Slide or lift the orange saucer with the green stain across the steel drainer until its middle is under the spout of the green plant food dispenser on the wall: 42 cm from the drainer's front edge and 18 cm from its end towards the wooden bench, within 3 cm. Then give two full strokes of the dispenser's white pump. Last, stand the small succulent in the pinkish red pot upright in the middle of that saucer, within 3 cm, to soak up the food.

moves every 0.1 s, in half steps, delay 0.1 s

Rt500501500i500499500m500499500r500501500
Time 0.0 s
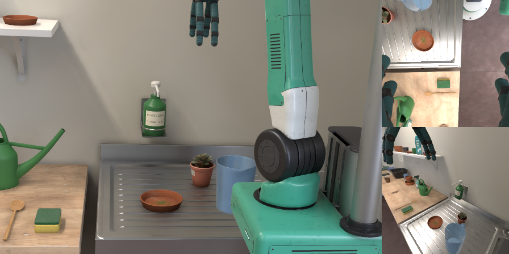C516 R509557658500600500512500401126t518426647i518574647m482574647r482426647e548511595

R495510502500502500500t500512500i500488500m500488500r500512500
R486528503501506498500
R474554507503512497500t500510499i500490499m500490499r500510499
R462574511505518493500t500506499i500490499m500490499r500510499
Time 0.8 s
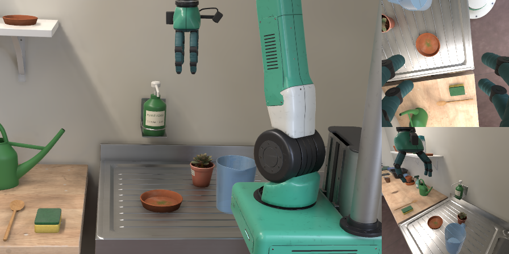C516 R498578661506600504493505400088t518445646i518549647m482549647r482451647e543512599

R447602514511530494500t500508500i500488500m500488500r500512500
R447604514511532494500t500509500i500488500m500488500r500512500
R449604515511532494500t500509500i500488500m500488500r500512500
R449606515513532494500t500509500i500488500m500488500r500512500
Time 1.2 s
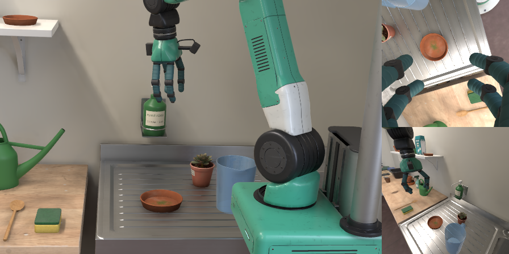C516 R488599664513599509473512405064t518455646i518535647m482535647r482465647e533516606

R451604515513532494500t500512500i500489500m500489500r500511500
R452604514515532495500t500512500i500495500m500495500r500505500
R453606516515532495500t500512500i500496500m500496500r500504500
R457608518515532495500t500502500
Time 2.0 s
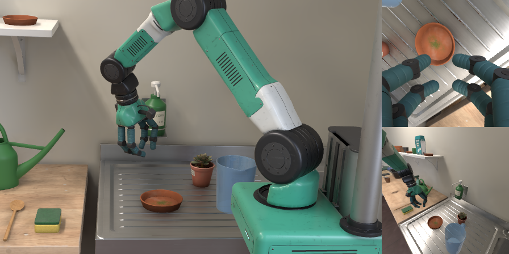C516 R471642671527594519438532428025t518477646i518518645m482518645r482482645e504535621

R481608521514524497500t500501501i500503501m500503501r500497501
R492602521513520499500t500501500
R502582518511516500500i500501500m500501500r500499500
R508560514508512501500
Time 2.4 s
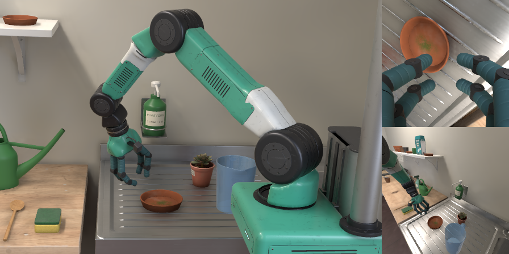C516 R468662675532592523428539442028t518478647i518522647m482522647r482478647e493550628

R508534507504508500500
hold
hold
hold
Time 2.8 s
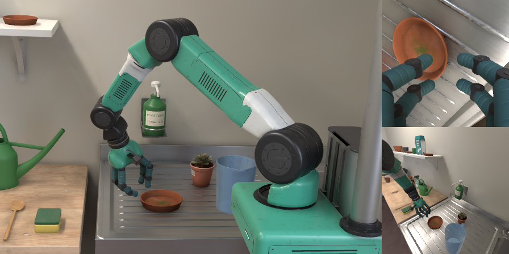C516 R469669676533591524426541447028t518478647i518522647m482522647r482478647e490556630

R507518505
R515538510
R522554515
R520554516499498502500
R518548514
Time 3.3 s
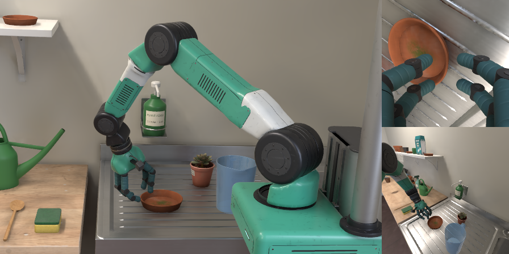C516 R471674678533591524426541447028t518478647i518522647m482522647r482478647e489560633

R513534509
R507518505
R502506501
hold
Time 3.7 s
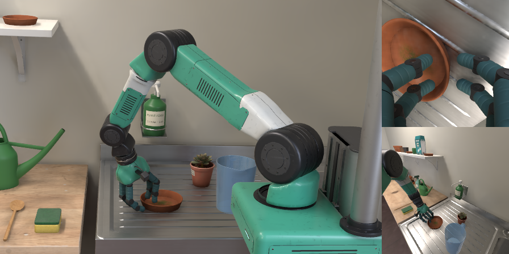C516 R474682680533592524426540446028t518478647i518522647m482522647r482478647e489564636

hold
R500502500t500505500i500495500m500495500r500505500
R502502501
R502504501t500505500i500495500m500495500r500505500
Rt500505500i500494500m500494500r500506500
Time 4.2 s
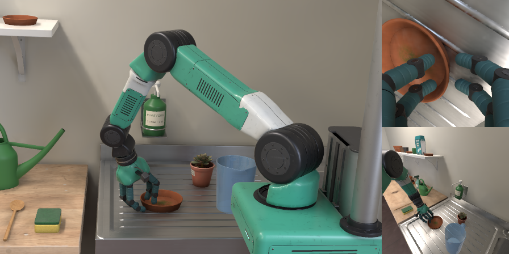C516 R474682680533592524426540446021t518481647i518519647m482519647r482481647e489564636

R502504501t500505500i500494500m500494500r500506500
Rt500505500i500494500m500494500r500506500
R502504501t500505500i500494500m500494500r500506500
Rt500505500i500494500m500494500r500506500
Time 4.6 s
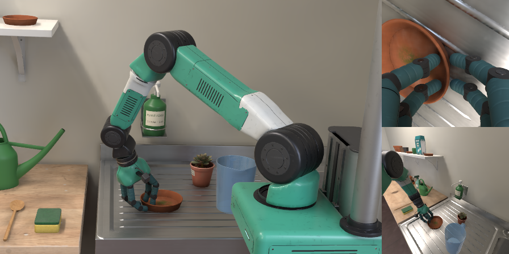C516 R474683680533592524426540446010t518487647i518513647m482513647r482487647e489564637

Rt500505500i500499500m500494500r500503500
Rt500505498i500492497m500493497r500508497
R502502501t500514492i500477488m500479488r500523488
Rt500523486i500466478m500468478r500534478
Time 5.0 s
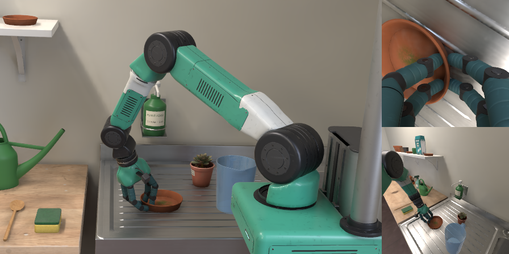C516 R475683680533592524426540446002t518491647i518510647m482508647r482491647e489565637

Rt500518490i500472484m500474484r500528484
R500500500m500475485r500527484
Ri500473485
R500492500
R499478502
R496464516
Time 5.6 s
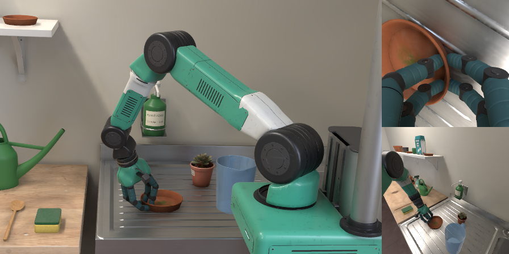C516 R475683680533592524426540446000t518492646i518508646m482507646r482492646e489564637

R493458540
R489464567
R484480586t501518490i500472484m500473484r500529483
R482494596t501521488i500469481m500470481r500532480
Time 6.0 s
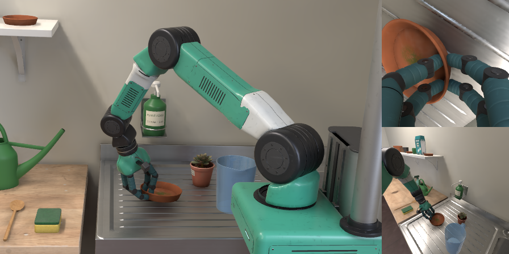C516 R474676687532592523426540446000t518492646i518508646m482507646r482492647e492563638

R481500600503500499500t501523486i500466477m500467478r500535476
R483502600t501524485i500464476m500466477r500536475
R483502599
R484502592
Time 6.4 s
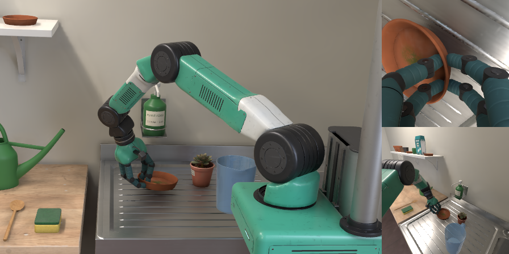C516 R470675706533591523426540446000t518492646i518508646m482507646r482492646e493574647

R485506582
R488510570
R491522552
R493530534
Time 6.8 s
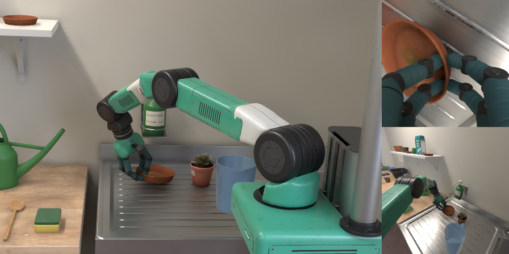C516 R467677722533592523426540446000t518492646i518508646m482507646r482492646e493593654

R496532516
R497524507
R499512502
hold
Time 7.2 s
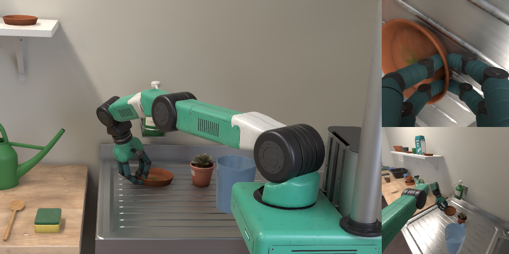C516 R467682727533591524426540446000t518493646i518508646m482507646r482492646e494608656

R498500499500502500500
R500502500
R500502500
hold
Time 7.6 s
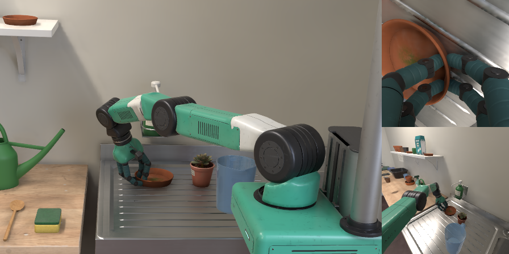C516 R467683727533591524426541447000t518493646i518508646m482507646r482492646e494611655

Rt500514493i500479489m500479489r500522488
Rt500501499i500498499m500498499r500502499
Rt500498500i500502500m500502500r500498500
Rt500496500i500503500m500503500r500497500
Rt500493500i500506500m500507500r500493500
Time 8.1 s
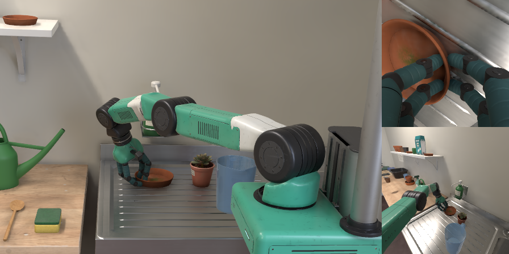C516 R467683727533591524426541447004t518490646i518510647m482509646r482490647e494610655

Rt500493500i500507500m500508500r500493500
Rt500496500i500505500m500506500r500495500
Ri500502500r500498500
R496492499t500500501
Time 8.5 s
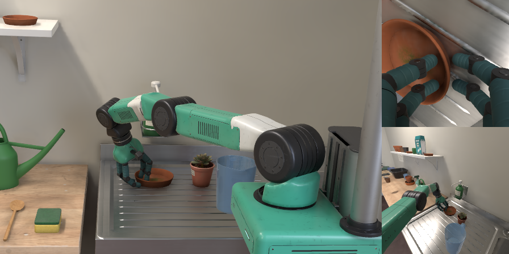C516 R467683727533591524426541447017t518484646i518516646m482516646r482483647e494610656

R490476494
R484452492
R479426494502500501500
R476406501504500506500
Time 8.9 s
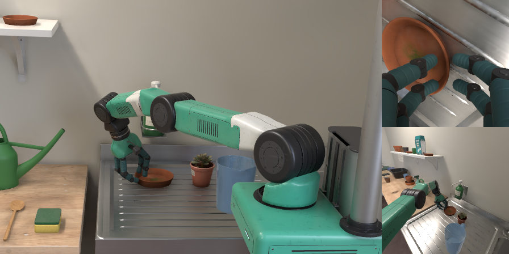C516 R464677726533591524426541447017t518484647i518516646m482517646r482483647e493608655

R479394511510500513500
R482388519514500520500
R483384521518500526500
R482384523519502529500
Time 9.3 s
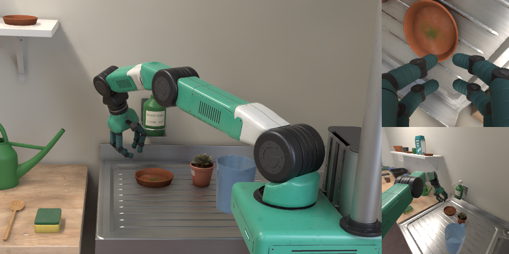C516 R460656728524592531422537450017t518484647i518516646m482517646r482483647e493590653

R482384523521502529500
R482382525520500531500
R487382529520500531500
R493384534520500531500
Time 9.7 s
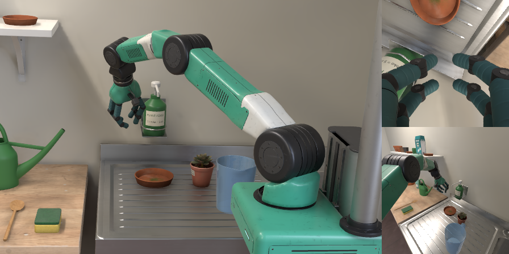C516 R456633734505590543415527455017t518484647i518516646m482517646r482483647e499568649

R499388540522500532500
R510392547522500532500
R523400556518500531500
R540410569518500531500
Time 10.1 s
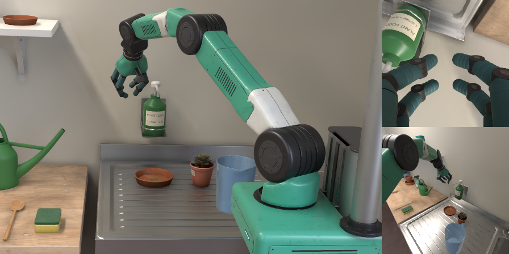C516 R456611742487582556410514458017t518484647i518516646m482517646r482483647e507554647

R558432578516500530500
R570448581514500525500
R571466577509500516500
R560482566505498508500
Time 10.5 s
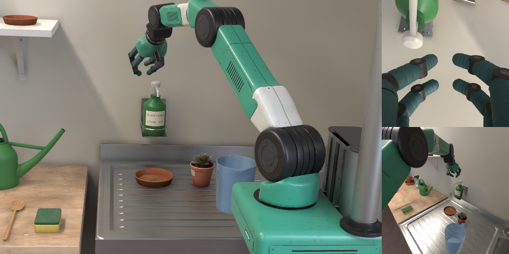C516 R467597757473572563409502459017t518484647i518516646m482517646r482483647e518550650

R540508546
R520522525502500501500
hold
hold
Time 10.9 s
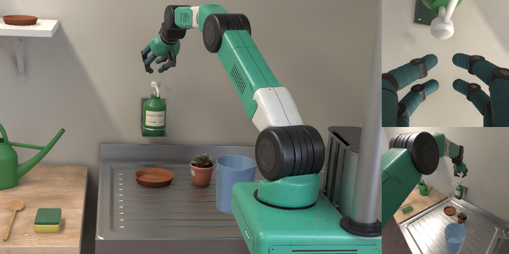C516 R474599765471571564409500459017t518484647i518516646m482517646r482483647e523554656

R501500498
hold
R500500500
hold
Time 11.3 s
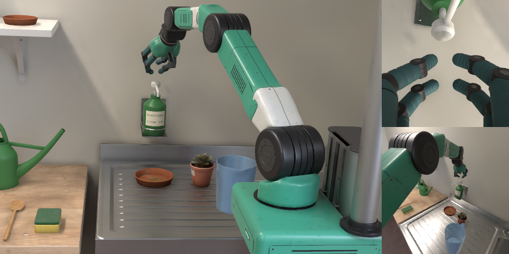C516 R474599765471571565409500459017t518484647i518516646m482517646r482483647e523554656

hold
R502506501t501504500i500497500m500497500r500504500
R502512501t501506500i500496500m500496500r500505500
R502516501t500506500i500495500m500496500r500505500
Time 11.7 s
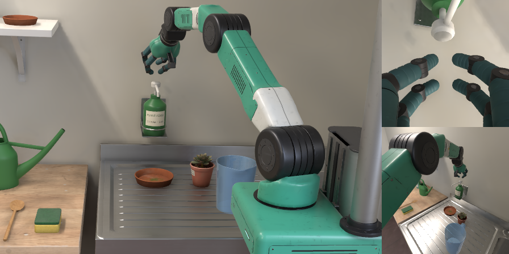C516 R474599765471571565409500459014t518486647i518515646m482516646r482485647e523554656

R502516501t500506500i500495500m500495500r500505500
R500520500t500506500i500495500m500495500r500505500
R500524500t500505500i500495500m500495500r500505500
R500532500i500495500m500495500r500505500
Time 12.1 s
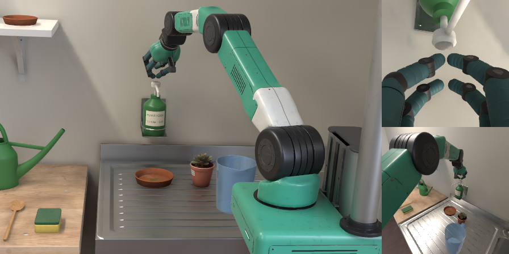C516 R474603766471571565409500459000t519494647i518510647m482510647r482491647e523554656

R500538500i500495500m500495500r500505500
R500540500t500505497i500494497m500495497r500506497
R500544500t500515492i500480489m500482490r500519489
R502538501t500523486i500468480m500470480r500531479
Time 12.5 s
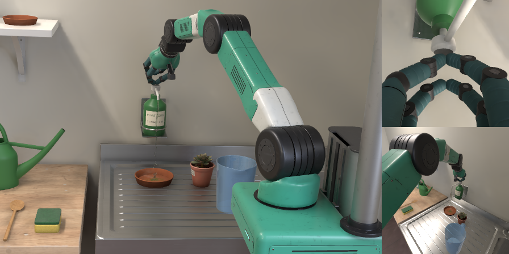C516 R474608766471570565409500459000t518495647i518507646m482507646r482495646e523555656

R502530501t500526483i500464475m500465476r500535475
R502516501t501525484i500464476
R502498501m500466477r500534476
R504480501
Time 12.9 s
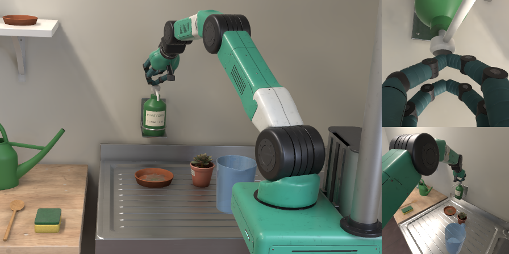C516 R474608766470570565409500459000t518497646i518507645m482505645r482496645e523555656

R504468501
R502476501
R499484502
R498498499
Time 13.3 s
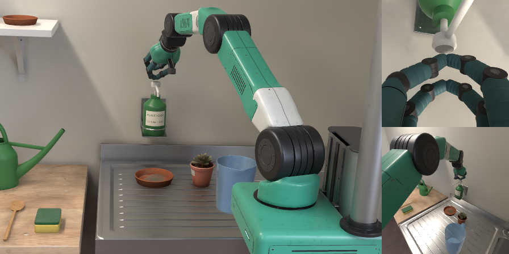C516 R474604766471571565409500459000t519497646i518506645m482505645r482496645e523555656

R500510500
R500526500
R500538500
R500540500
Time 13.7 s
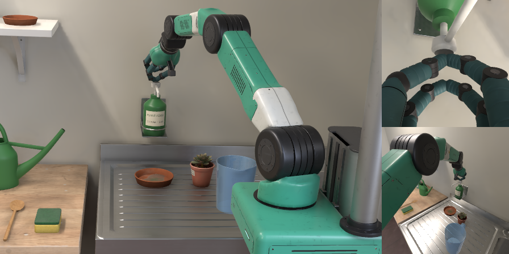C516 R474606766471570565409500459000t518497646i518506645m482505645r482496645e523555656

R500542500
R500536500
R500528500
R499516502
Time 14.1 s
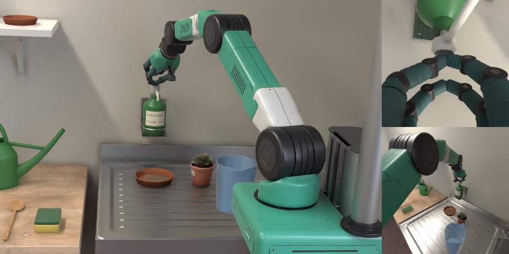C516 R474608765470569566409500459000t518497646i518506645m482505645r482496645e523555656

R499498502
R499480502
R500468500
R500468500
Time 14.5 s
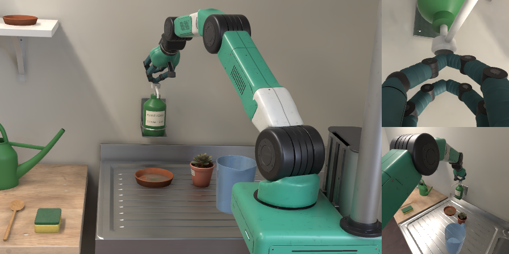C516 R474606766471571565409500459000t518497646i518506645m482505645r482496645e523555656

R500468500
R500480500
hold
hold
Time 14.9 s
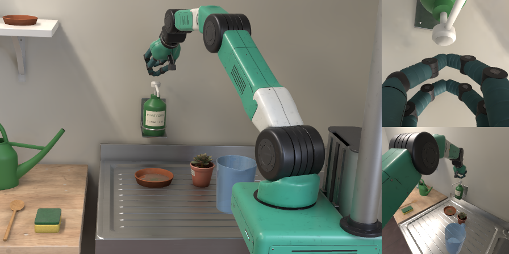C516 R474601766471571565409500459000t519497646i518506645m482505645r482496645e524554656

hold
hold
R514496492t500518489i500471482m500473483r500527482
R532494484497502501500t500488501i500502499m500504499r500496499
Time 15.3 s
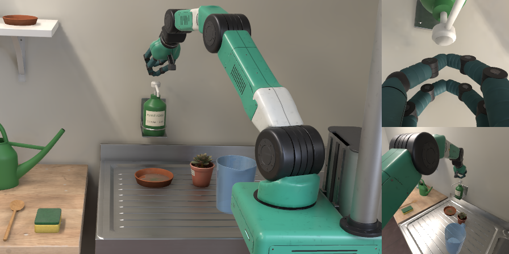C516 R474601766471571565409500459000t519497646i518506645m482505645r482496645e523554656

R560508472491510501500t500457504i500542504m500542504r500459504
R580528465484518502500t500443501i500557502m500556502r500442502
R592544456480526503500t500457499i500549500m500548500r500450500
R597548454478530502500t500479496i500524496r500474496
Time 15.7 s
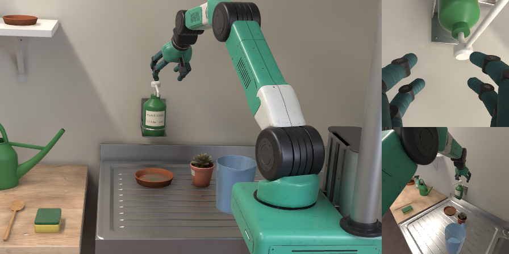C516 R487604760475575562406496466082t519449649i518548650m482547650r482454650e529546652

R595552449477532500500t500495498
R587556446477534500500m500502499r500498499
R574562441478536500500
R559566435479536498500
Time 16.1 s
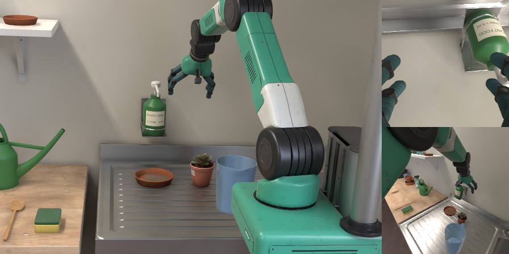C516 R505615749487583554401492489107t519439646i518561647m482561647r482438647e535539648

R539574427480538497500i500499500
R520580422482538497500t500501500m500499500r500501500
R502588423484538496500
R491592428485536494500
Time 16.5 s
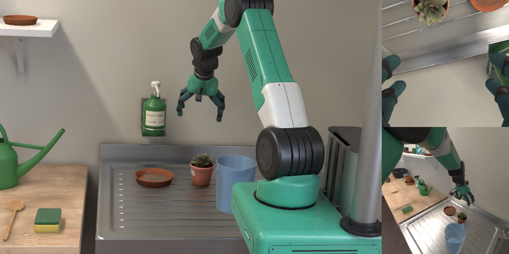C516 R513630734501589545401493515106t519439646i518561647m482561647r482439647e535536645

R492598450487534495500
R496596471489530496500
R502580490493524497500
R503554503496514499500
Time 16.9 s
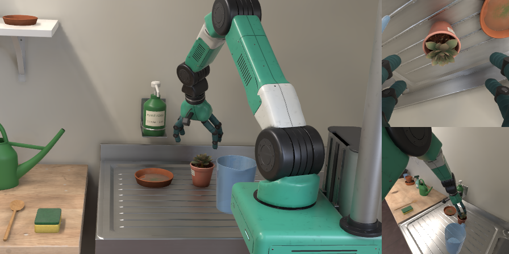C516 R512648725513592536407499537105t519440646i518561646m482560647r482439647e528542648

R504528506498508499500
hold
hold
R500500500
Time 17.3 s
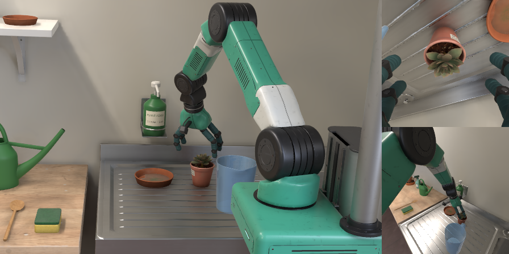C516 R512654726515593534409500541105t519440646i518561646m482560647r482439647e526547651

hold
R501510503
R505526508
R509548516
